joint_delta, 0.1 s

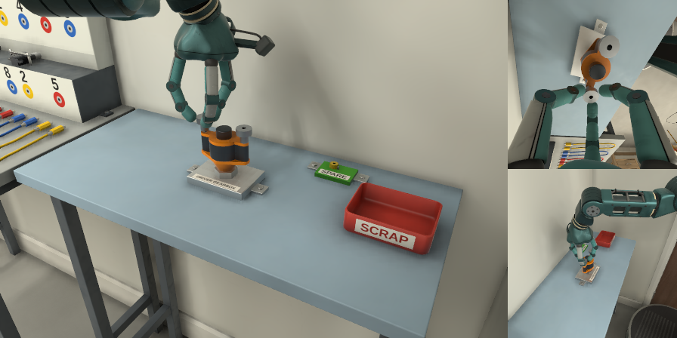R joints -38 26 67 -21 -69 -138, 472 271 116, -14 0 -99, -99 2 14, 25, tips 0 -22 152, 18 10 152, -17 10 152. Torso joints 830. Base. Camera 54 -204 393, 64 56 -52, 66 -75 -1

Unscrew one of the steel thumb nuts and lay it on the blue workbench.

R484536441402380806508t500496500i503502501m496502500 B500500500
